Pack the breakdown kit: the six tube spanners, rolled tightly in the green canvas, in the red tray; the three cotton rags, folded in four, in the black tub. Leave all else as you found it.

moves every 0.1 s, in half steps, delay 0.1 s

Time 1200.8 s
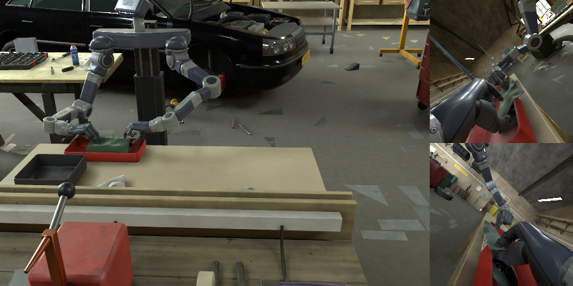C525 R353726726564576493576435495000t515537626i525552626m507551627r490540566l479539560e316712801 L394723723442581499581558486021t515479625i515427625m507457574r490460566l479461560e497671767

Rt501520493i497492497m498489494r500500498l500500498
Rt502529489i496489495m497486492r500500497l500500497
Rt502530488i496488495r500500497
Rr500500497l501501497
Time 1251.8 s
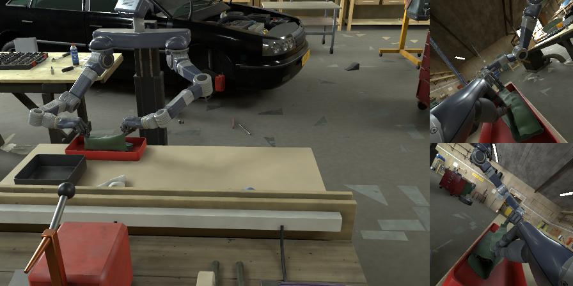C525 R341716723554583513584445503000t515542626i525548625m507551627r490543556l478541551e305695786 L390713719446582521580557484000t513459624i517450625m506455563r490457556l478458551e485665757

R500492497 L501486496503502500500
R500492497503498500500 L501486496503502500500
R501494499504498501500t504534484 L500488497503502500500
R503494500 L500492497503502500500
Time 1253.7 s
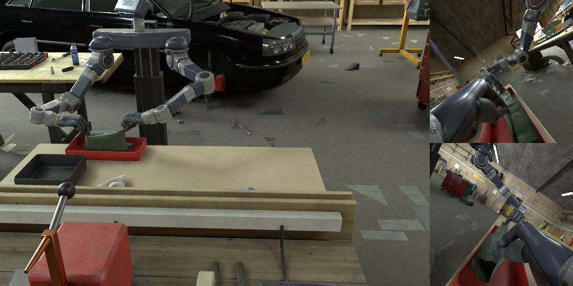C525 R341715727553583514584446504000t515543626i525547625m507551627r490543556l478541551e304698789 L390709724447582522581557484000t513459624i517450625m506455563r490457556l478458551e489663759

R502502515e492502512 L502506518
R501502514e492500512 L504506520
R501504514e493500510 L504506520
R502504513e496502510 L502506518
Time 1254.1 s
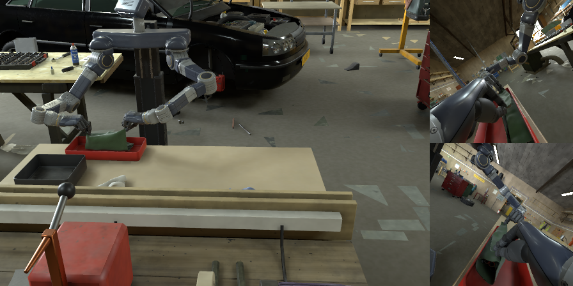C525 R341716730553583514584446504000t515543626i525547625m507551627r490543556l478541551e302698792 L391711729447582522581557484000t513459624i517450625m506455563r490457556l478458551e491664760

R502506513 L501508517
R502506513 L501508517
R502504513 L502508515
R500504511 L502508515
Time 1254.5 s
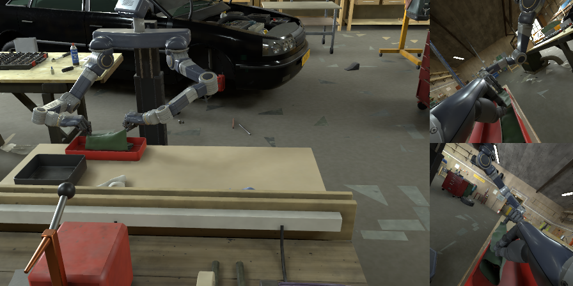C525 R342717732553583514584446504000t515543626i525547625m507551627r490543556l478541551e302700794 L391713731446582522580557484000t513459624i517450625m506455563r490457556l478458551e493665762

R502504510 L503508514
R502504507 L502506513
R500502506 L500504508
hold
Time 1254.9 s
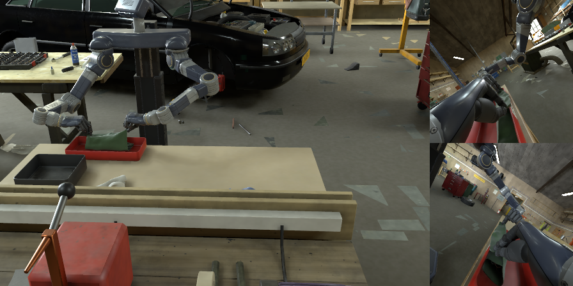C525 R342718733553583514584446504000t515543626i525547625m507551627r490543556l478541551e302701796 L391715733446582522581557484000t513459624i517450625m506455563r490457556l478458551e494666763

hold
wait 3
R502500504497502500500 L502500504497500500500
R502502507 L502502507
R502502507496502499500 L502506510496498502500
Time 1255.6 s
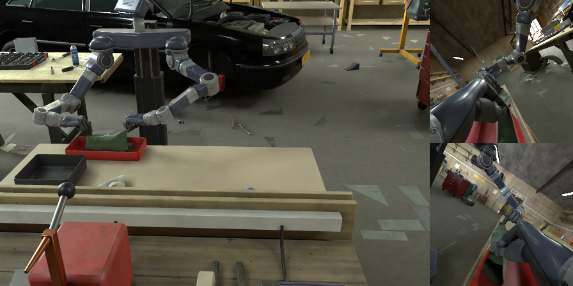C525 R342719734554584513584446504000t515543626i525547625m507551627r490543556l478541551e302702797 L391715734447582521581557483000t513458624i517450625m506455563r490457556l478458551e494666763

R502502507494502500500 L502506510496496502500
R502502507494502500500 L502506510496496502500
R502502507496504499500 L502506510496498502500
R500502506496504499500 L502508513496498502500
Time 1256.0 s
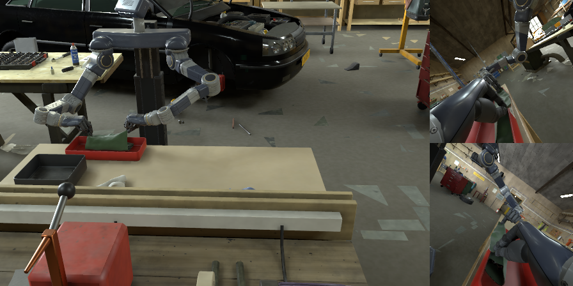C525 R342719735554584509584446504000t515543626i525548625m507551627r490543556l478541551e303704799 L391717735445582517580557483000t513458624i517450625m506455563r490457556l478458551e496668765

R499502507496502499500 L502508510
R502502507494502500500 L502508510497496500500
R502502507 L502508510494496500500
R500502506497502500500 L500508508
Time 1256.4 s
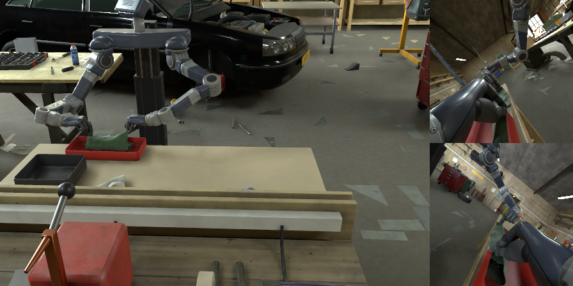C525 R342720735554584504584445504000t515543626i525548625m507551627r490543556l478541551e304705802 L391719737444582514580557484000t513458624i517450625m506455563r490457556l478458551e498669767

R500502506497502500500 L500506508497498500500
R502502504497502500500 L500504506
R502500504 L502502504
R500500503 L502502504499500501500
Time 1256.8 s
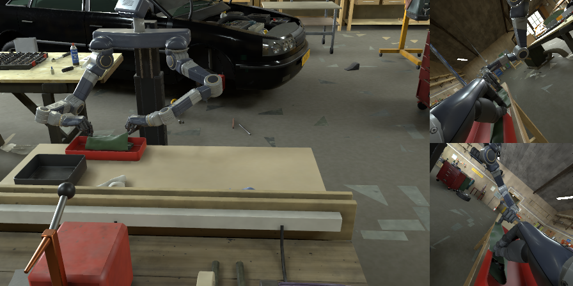C525 R342721736554584502584446504000t515543626i525548625m507551627r490543556l478541551e304706803 L391720738444582512581557484000t513458624i517450625m506455563r490457556l478458551e499670768

hold
hold
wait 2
R502498504
R500498506 L502498504
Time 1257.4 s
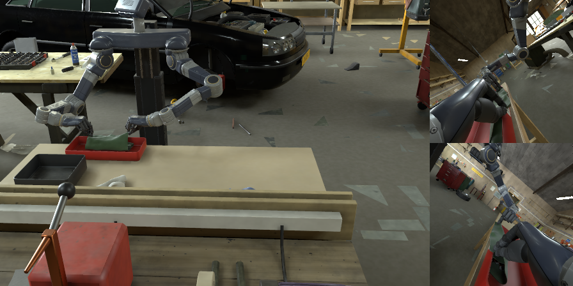C525 R342721736554584502584446504000t515543626i525548625m507551627r490543556l478541551e304706803 L391720738444582511580557483000t513458624i517450625m506455563r490457556l478458551e499670768

R500498508
R500498508 L500500506
R502498507 L500500506
R502498507
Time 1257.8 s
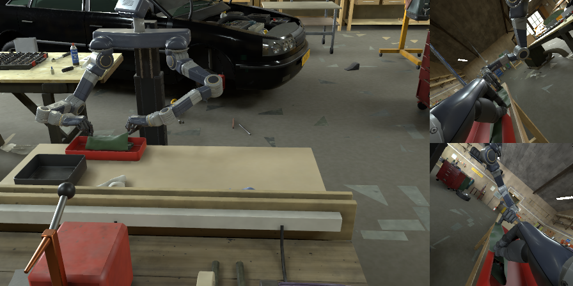C525 R342721737554584502584446504000t515543626i525548625m507551627r490543556l478541551e305707804 L391720739444582511580557483000t513458624i517450625m506455563r490457556l478458551e499670769

L502498504
R500500506
hold
hold
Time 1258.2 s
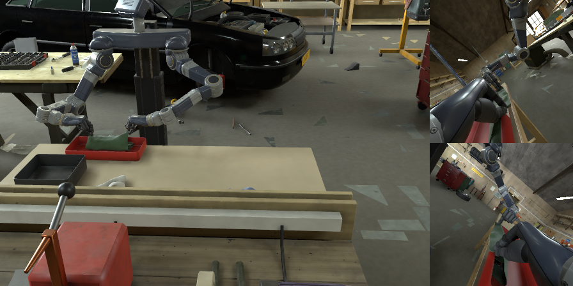C525 R342721738554584502584445504000t515543626i525548625m507551627r490543556l478541551e305707805 L391720739444582511580557483000t513458624i517450625m506455563r490457556l478458551e499670769

hold
hold
hold
hold
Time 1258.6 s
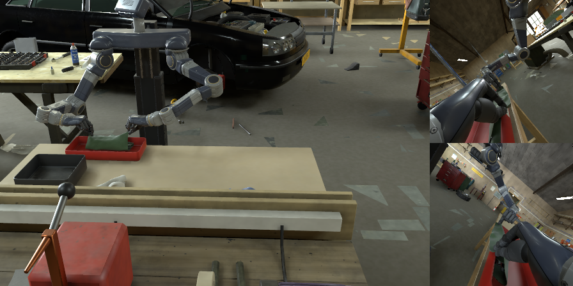C525 R342721738554584502584446504000t515543626i525548625m507551627r490543556l478541551e305707805 L391720739444582511580557483000t513458624i517450625m506455563r490457556l478458551e499670769

hold
hold
hold
hold
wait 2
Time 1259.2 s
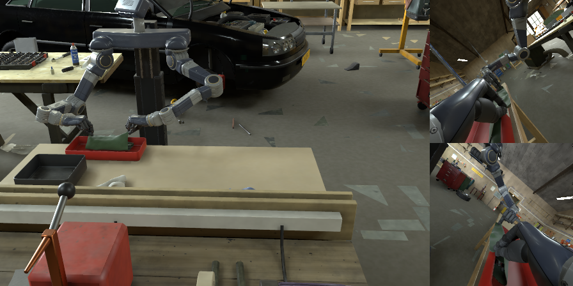C525 R342721738554584502584446504000t515543626i525548625m507551627r490543556l478541551e305707805 L391720739444582511580557483000t513458624i517450625m506455563r490457556l478458551e499670769

hold
hold
R501498501t503526489i496491496m498487492r500499501l500500501
R501496501t501507496i499505501m499500496r500500504l501498505
Rt501490498i500513501m500511498r500497507l501497506
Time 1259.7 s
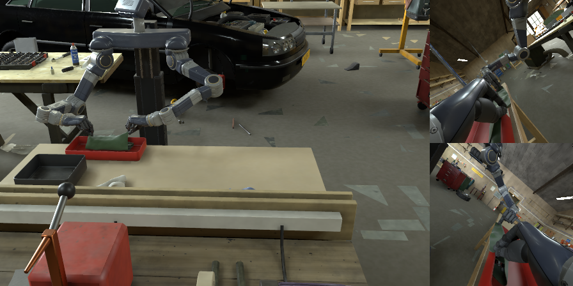C525 R342721738554584502584446504000t514543625i525550626m504552627r490542557l478541552e305707805 L391720739444582511580557483000t513458624i517450625m506455563r490457556l478458551e499670769

Rt502486499i499516501m502512499r500499505l501498506
Rt501484499i499515499m501511499
Rt500492500i499506499m501505500r500500502l500501503
Rt499495501i499500499m500501500r500500502l500500502
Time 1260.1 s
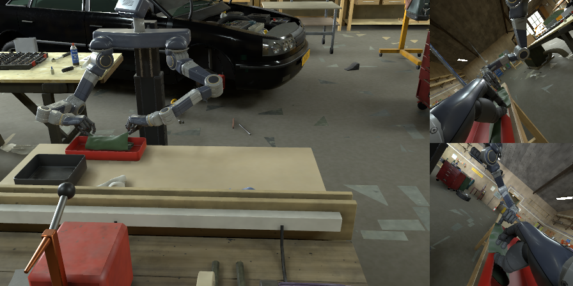C525 R342720738554584502584445504020t516531623i524567625m506565625r490541563l479539558e305707805 L391720739444582511580557483000t513458624i517450625m506455563r490457556l478458551e499670769

Rt499496502i500498500r500500502
R499498501r500500502
R499498501t499495501
R497496503r500499501
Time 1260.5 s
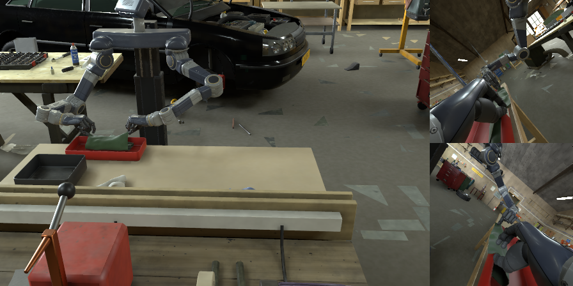C525 R342720738554584502584446504019t516531624i524565625m506565625r490541566l478539560e305707805 L391720739444582511580557483000t513458624i517450625m506455563r490457556l478458551e499670769

R497496503t498495501
R493494502e490492499
R490494502e484488499
R487494499e483486498
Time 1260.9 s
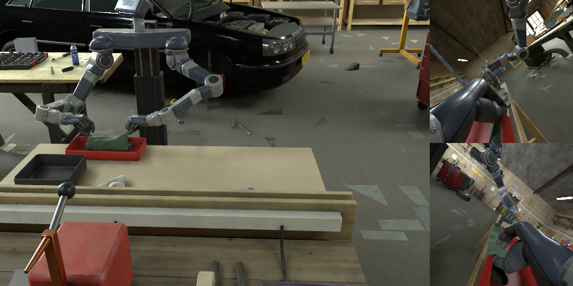C525 R340719738554584502584446504023t514526625i524565625m506565625r490540566l478539560e303706805 L391720739444582511580557483000t513458624i517450625m506455563r490457556l478458551e499670769

R484494499t501502500e483486498 L500500503
R484494499e486486495
R484492496t501503499
R491492498
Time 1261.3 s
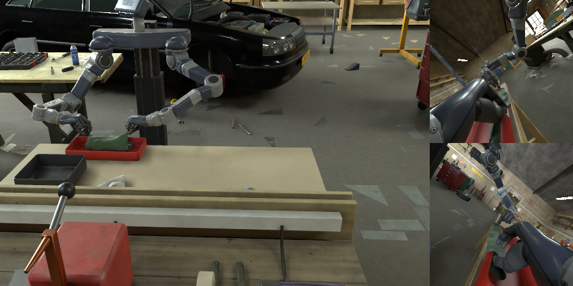C525 R337718737554584502584446504021t515528625i524565625m506565625r490540566l478539560e300703804 L391720739444582511580557483000t513458624i517450625m506455563r490457556l478458551e499670769

hold
hold
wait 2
R503490494499502504500t500492500i500507500m500507500
R508482486499504513500t500484500i500516500m500516500
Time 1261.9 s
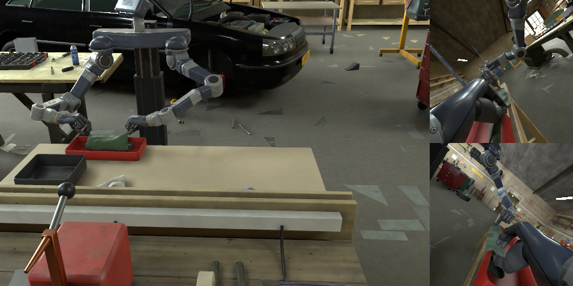C525 R336717737554584502584446504021t515529624i524565625m506565625r490540566l478539560e299703804 L391720739444582511580557483000t513458624i517450625m506455563r490457556l478458551e499670769

R516478480499506518500t500483500i500516500m500516500
R525478476500506524500t500489500
R535484480500506524500
R543494488500506524500
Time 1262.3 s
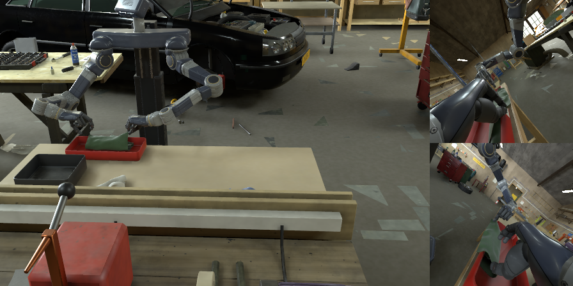C525 R340713732541591500591459500055t515512624i524582625m506582625r490540566l478539560e298699800 L391720739444582511580557483000t513458624i517450625m506455563r490457556l478458551e499670769

R546498491501506523500
R546498491499506521500
R546500494499506521500e501488482
R548502495499506521500e501486479
